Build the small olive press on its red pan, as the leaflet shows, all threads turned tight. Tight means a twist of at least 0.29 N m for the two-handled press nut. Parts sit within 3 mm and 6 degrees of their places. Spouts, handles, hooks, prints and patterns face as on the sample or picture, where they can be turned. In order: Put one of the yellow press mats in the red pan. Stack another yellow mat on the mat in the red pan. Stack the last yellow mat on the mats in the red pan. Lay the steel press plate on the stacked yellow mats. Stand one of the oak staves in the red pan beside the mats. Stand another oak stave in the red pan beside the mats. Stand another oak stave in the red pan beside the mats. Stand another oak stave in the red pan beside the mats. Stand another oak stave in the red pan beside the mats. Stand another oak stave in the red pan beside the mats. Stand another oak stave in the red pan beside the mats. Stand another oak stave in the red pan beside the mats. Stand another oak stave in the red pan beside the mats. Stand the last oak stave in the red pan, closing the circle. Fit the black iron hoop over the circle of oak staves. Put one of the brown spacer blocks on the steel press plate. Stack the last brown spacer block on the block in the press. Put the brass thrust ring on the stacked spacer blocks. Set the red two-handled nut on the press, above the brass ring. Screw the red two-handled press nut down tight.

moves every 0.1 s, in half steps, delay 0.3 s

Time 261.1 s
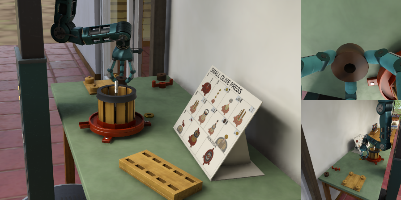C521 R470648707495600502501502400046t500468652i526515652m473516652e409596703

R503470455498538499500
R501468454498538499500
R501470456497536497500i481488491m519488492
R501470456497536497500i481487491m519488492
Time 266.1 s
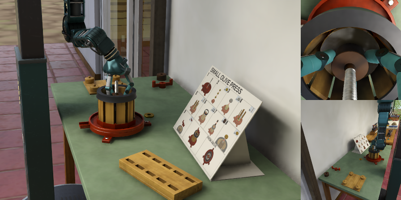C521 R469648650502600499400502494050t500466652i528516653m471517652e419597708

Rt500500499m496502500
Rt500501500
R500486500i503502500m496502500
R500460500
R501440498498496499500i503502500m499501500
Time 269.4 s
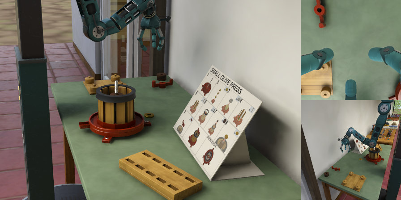C521 R504622752511599501482503402059t500462652i533519653m467519652e443594710

R526502600501476492500
R525502602501476492500
R523500602501474490500
R524498600501474490500
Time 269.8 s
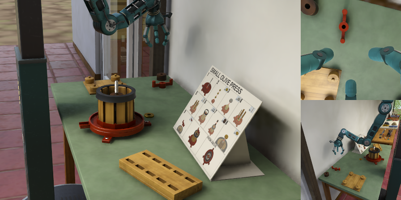C521 R510622778515599503503502400059t500462652i533519653m467519652e453589722

R524500595501476490500
R521500579501482490500
R515500554503488492500
R507500528501492496500
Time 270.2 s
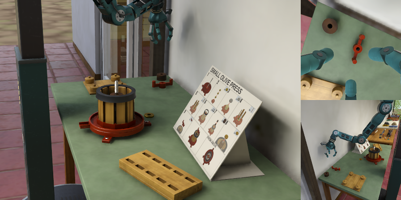C521 R516622800521598506523501403059t500462652i533519653m467519652e461580735

R503498510
R502498501503500499500
hold
hold
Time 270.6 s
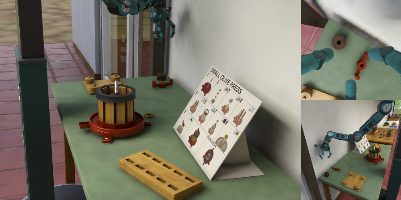C521 R519622813525596508533500406059t500462652i533519653m467519652e465572744

R500502500
R500512500e500510500
R500522500e500524500
R500532500e500536500
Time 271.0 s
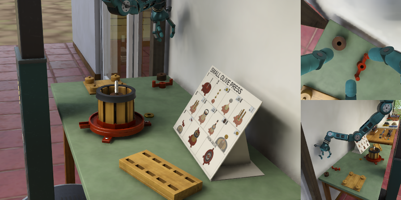C521 R519622813526596509533501406059t500462652i533519653m467519652e465573744

R500542500e500540500
R500552500e500540500
R500548500e500540500
R500540500e500540500
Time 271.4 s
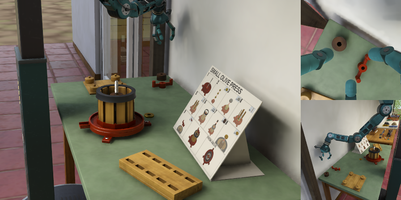C521 R519626813526596510533501406059t500462652i533519653m467519652e465577744

R500536500e500540500
R500538500e500540500
R500542500e500540500
R500538500e500540500
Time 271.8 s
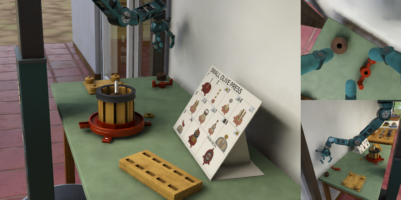C521 R519637813526596509533501406059t500462652i533519653m467519652e465586744

R500538500e500540500
R500540500e500540500
R500540500e500540500
R500538500e500540500
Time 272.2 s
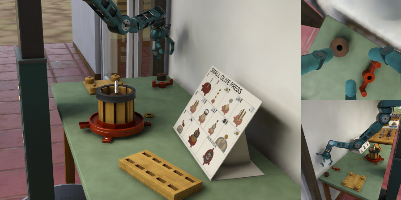C521 R519646813526596509533501406059t500462652i533519653m467519652e465595744

R500538500e500540500
R500538500e500540500
R500540500e500540500
R500540500e500540500
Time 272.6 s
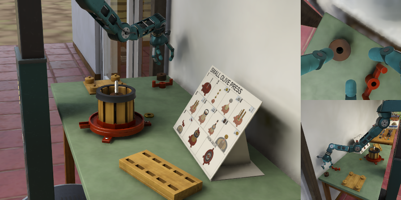C521 R519655814526596509533501406059t500462652i533519653m467519652e465604744

R500534500e500540500
R500522500e502536501
R500510500
hold
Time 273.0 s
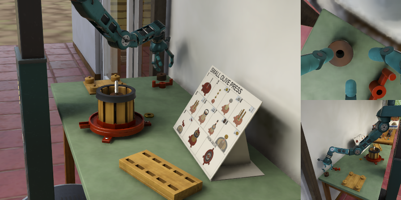C521 R519663814526596509533501406059t500462652i533519653m467519652e465613744

hold
hold
hold
R491502501495500507500t500496500i503502500m497502500
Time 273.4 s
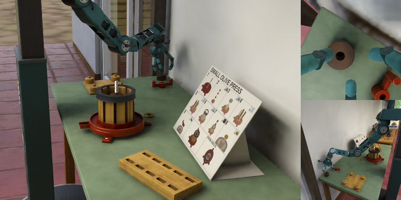C521 R519666814526596510533501406059t500462652i533519653m467519652e465617744

R486500504493498514500
R491498514495494509500t500497500i502501500
R499498521500492500500
R508500520505494493500
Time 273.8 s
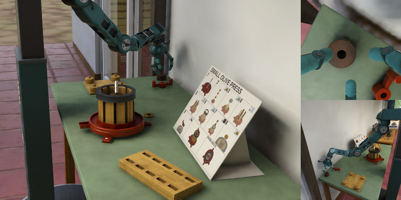C521 R518667814524597508533500406061t500462652i534519653m467519652e465617744

R515498512504496489500
R511500504503498491500
hold
hold
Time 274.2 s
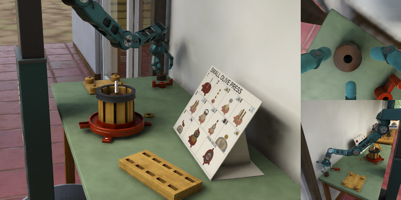C521 R518666818523597509537500407066t500459652i536521653m464521652e467613747

hold
R494514498500502500500
R488526498
R490532499
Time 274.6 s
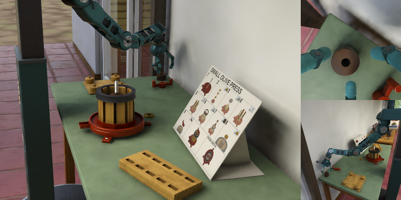C521 R519666818526596510538500407066t500459652i536521653m464521652e467613747

R496534499
R498536499
R500532500502500501500
R500518500
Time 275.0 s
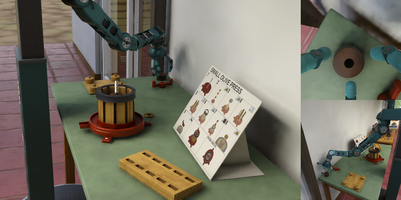C521 R518672818526596510537500407066t500459652i536521653m464521652e465615746

R501506498
hold
hold
Rt500503500i498499500m502499500
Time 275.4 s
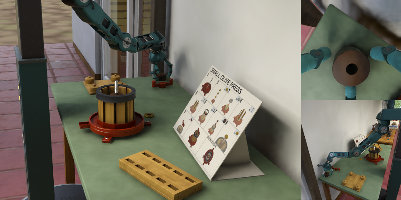C521 R518677818525596510537500407066t500459652i536521653m464521652e465615746

Rt500505500i496497500m504498500
hold
Rt500505500i496497500m504498500
Rt500505500i496497500m504498500
Rt500505500i496497500
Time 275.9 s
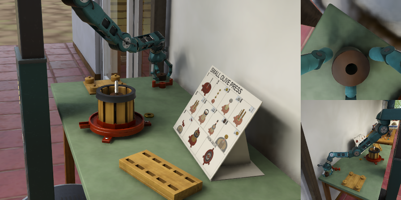C521 R518677817525596510537500407060t500462652i533519653m466519652e465615746

Rt500505500i496497500m504498500
Rt500499500i499500500
Rt500503499i495497498m504497499
Rt500510497i487492495m512493496
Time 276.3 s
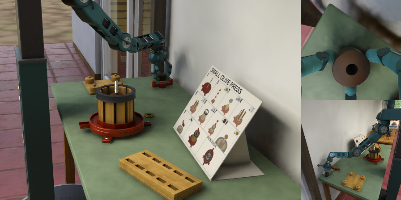C521 R518677817525596510537500407050t500468653i529517653m470517652e465615746

Rt500517494i480488491m519489492
Rt500517494i480488491m520488491
R500496500
R500480500t500515494i481489492
R499462497500502500500
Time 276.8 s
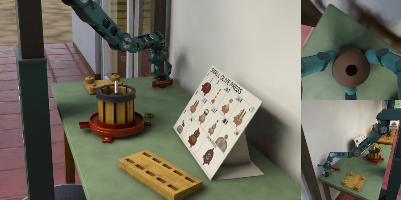C521 R518677817525596510537500407047t500469652i527516652m471517652e465615746

R494454487501510503500
R487454472502518507500
R483460441500524513500
R481466415498528518500
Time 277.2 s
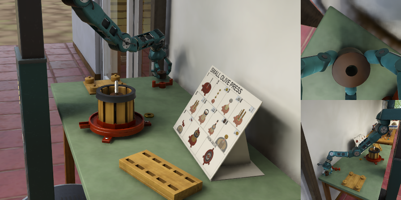C521 R518673817525596510536500407046t500470652i527515652m471516652e465616746

R482474400498530518500
R485480397498530516500
R487484393499528515500
R489486392498528512500
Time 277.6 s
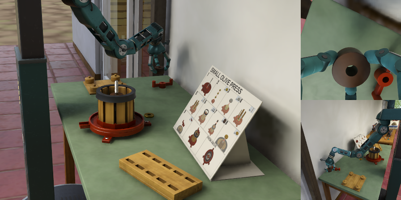C521 R514664805518598507520503402046t500470652i527515652m471516652e461623738

R492488391497528509500
R492488391497528508500
R492490391498526506500
R494490392499526504500
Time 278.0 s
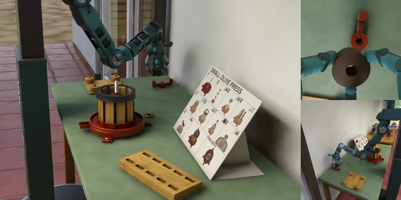C521 R511660782509599504498504400046t500470652i527515652m471516652e457631726

R491492393499528504500
R489492392497528503500
R490492390496528501500
R489492392496528501500
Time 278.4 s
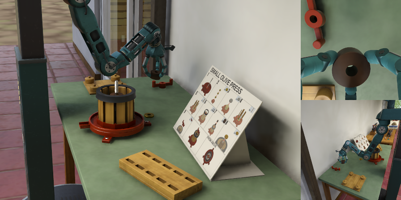C521 R509658761506600502480503402046t500470652i527515652m471516652e452636714

R489492392496530501500
R489490392494530500500
R487490392494530498500
R487490392492530497500
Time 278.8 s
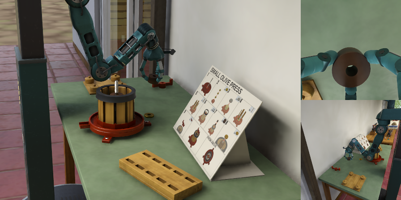C521 R507656737505600500459502409046t500470652i527515652m471516652e445639706

R487488392491530495500
R486488391491530495500
R485490393490532492500i481490492m520488491
R487488393488532492500
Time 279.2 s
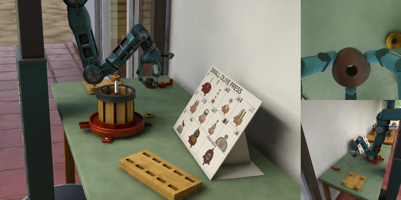C521 R503653711506600495437500422046t500470652i527515652m471516652e440640700

R486488395484530490500
R486488402484528490500i481490493m520487491
R490492426486520491500
R496494452489512494500
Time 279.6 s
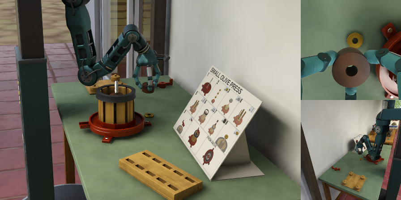C521 R500650687509599488421500439046t500470652i527515652m471516652e436641696

R497498478494506498500i481490492m520487491
R500500494i481490492m520487491
Ri481491492m520487491
R502500501498500499500i481491492m520487491
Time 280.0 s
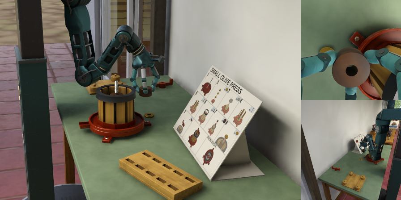C521 R498648671513596477412500453046t500470652i527515652m471516652e434641695

Ri481491492m520487491
R500498500i481491493m520487491
Ri481491493m520487491
R500492500i481491493m520487491e503492499
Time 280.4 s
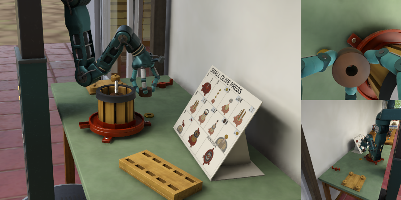C521 R498648670513596476411500454046t500470652i527515652m471516652e434641695

R500478500i481491493m520487491e501478498
R500464500i481491493m520487491e503464499
R500452500i481491493m520487491e508458496
R500450500i481491493m520487491e510458495
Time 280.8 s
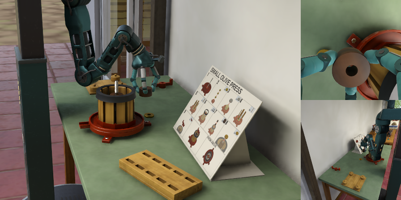C521 R498647670513596476411500454046t500470652i527515652m472516652e434641695

R500456500i481491493m520487491e505460498
R500460500i481491493m520487491e500460500
R500460500i481491493m520487491e500460500
R500462500i481491493m520487491e499460502
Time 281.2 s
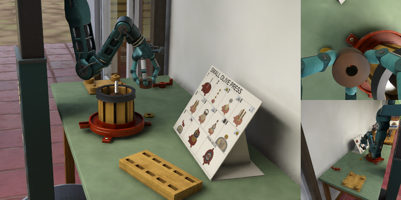C521 R498638670513596476412500453046t500470652i527515652m472516652e436632694

R500462500i481491493m520487491e497460501
R500462500i481491493m520487491e497460501
R500462500i481491492m520487491e497460501
R500472500i481491492m520487491e490460505
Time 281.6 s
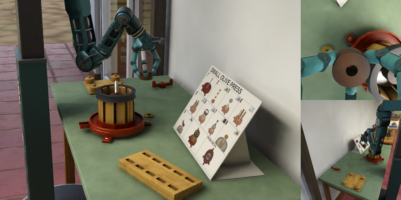C521 R498630670513596476411500453046t500470652i527515652m472516652e436623694

R499486502i481491493m520487491e490476505
Ri481491493m520487491
Ri481491493m520487491
Ri481491493m520487491
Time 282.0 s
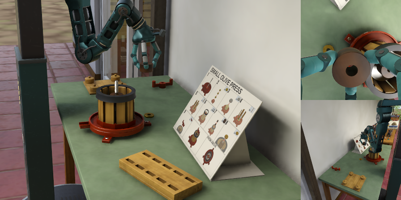C521 R498621670513596476411500454046t500470652i527515652m471516652e435615695

Ri481491493m520487491
Ri481491493m520487491
Ri480491493m520487491 B493500500
Ri480491492m520487490 B479500500
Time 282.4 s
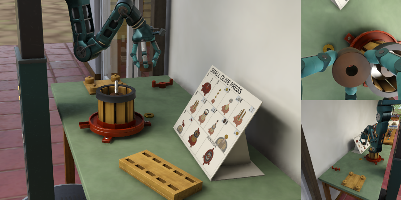C521 R498621670513596476411500453046t500470652i527515652m472516652e434614695

R494498498i480491492m520487491 B464500500
Ri480492492m520487491 B454500500
Ri480492492m520487491 B450500500
Ri480492492m520487491 B453500500
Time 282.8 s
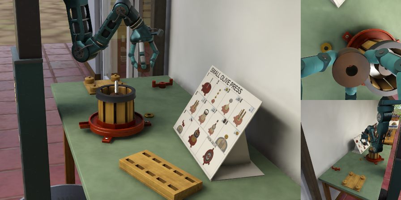C521 R494621668512596475411499454046t500470652i527515652m472516652e430614694

Ri480492492m520487491 B463500500
Ri480492492m520487491 B479500500
Ri480492492m520487491
Ri480492492m520487491
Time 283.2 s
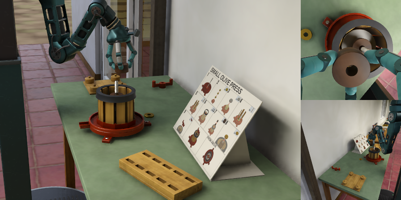C521 R471620660514596476411501453046t500470652i527515652m472516652e411614687

Ri480492492m520487491
Ri480492492m520486491
Ri480492492m520486491
Ri480492492m520486491
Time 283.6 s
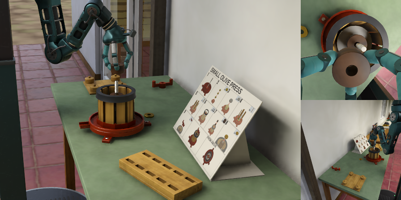C521 R470621660513596475411500453046t500470652i527515652m472516652e406614685

Ri480492492m520486491
Ri480492492m520486491
Ri480492492m520486491
Ri480492492m520486491
